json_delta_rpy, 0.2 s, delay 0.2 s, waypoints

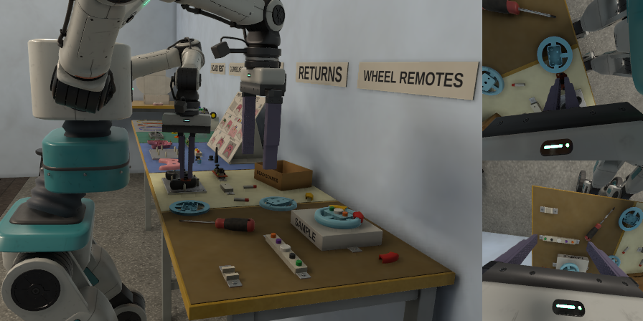R 375 -343 214, 0 0 -100, 0 100 0, 128. L 291 30 85, -1 1 -100, -98 21 1, 10. Base. Camera 122 -1105 379, 27 94 -22, 96 -27 4

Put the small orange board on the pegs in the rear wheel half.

{"right": {"position": {"x": -0.3, "y": 0.8, "z": -0.5}, "rotation": {"roll": 0.1, "pitch": 0.0, "yaw": 0.0}}, "left": {"position": {"x": 1.7, "y": -60.7, "z": -32.0}, "rotation": {"roll": -0.5, "pitch": -0.3, "yaw": -3.2}, "grip": 0.07}}
